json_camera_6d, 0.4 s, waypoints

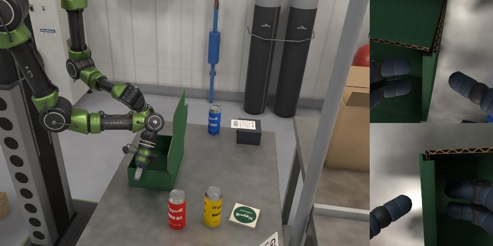R -183 215 1362, -26 79 55, 13 -54 83, 31, tips 0 -27 129, 12 20 129, -12 21 129. L -134 62 1557, 35 89 30, 20 -38 90, 35, tips 0 25 129, 12 -27 130, -12 -26 130. Base. Camera 943, 1 -85 -52
{"right": {"position": [-0.183, 0.215, 1.362], "rotation": [-0.958, -0.285, -0.034, 0.130, -0.536, 0.834], "gripper": 0.031, "thumb": [0.000, -0.027, 0.129], "index": [0.012, 0.020, 0.129], "middle": [-0.012, 0.021, 0.129]}, "left": {"position": [-0.134, 0.062, 1.557], "rotation": [-0.918, 0.254, 0.305, 0.196, -0.380, 0.904], "gripper": 0.035, "thumb": [0.000, 0.025, 0.129], "index": [0.012, -0.027, 0.130], "middle": [-0.012, -0.026, 0.130]}, "base": [0.000, 0.000, 0.000]}

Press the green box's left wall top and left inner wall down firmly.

{"right": {"position": [-0.202, 0.144, 1.309], "rotation": [-0.986, 0.032, 0.165, 0.088, -0.738, 0.669], "gripper": 0.036, "thumb": [0.000, -0.027, 0.129], "index": [0.012, 0.026, 0.131], "middle": [-0.012, 0.025, 0.130]}, "left": {"position": [-0.167, -0.012, 1.535], "rotation": [-0.970, 0.104, 0.220, 0.197, -0.199, 0.960], "gripper": 0.036, "thumb": [0.000, 0.026, 0.129], "index": [0.012, -0.027, 0.131], "middle": [-0.012, -0.027, 0.131]}, "base": [0.000, 0.000, 0.000]}
